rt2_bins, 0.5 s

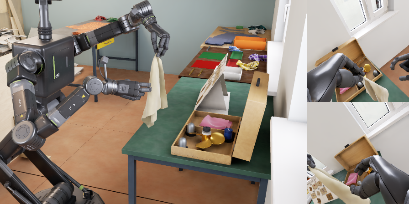R 529 -122 1102, 27 93 -25, 96 -28 0, 35, tips 15 22 125, 23 72 125, 6 72 125, -10 40 66, -21 39 60. L 560 8 1209, 2 -25 -97, -97 25 -8, 0, tips 16 -43 125, 26 -50 126, 8 -49 126, -10 -43 56, -22 -42 51. Base. Camera 930 -1431 1556, -24 90 -36, 96 27 2

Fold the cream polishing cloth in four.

0 127 128 124 125 129 149 164 128 128 128 128 128 128 128 128 128 128 128 128 128 128 128 125 131 128 125 121 82 255 128 128 128 128 128 128 128 128 128 128 128 128 128 128 128 128 128 128
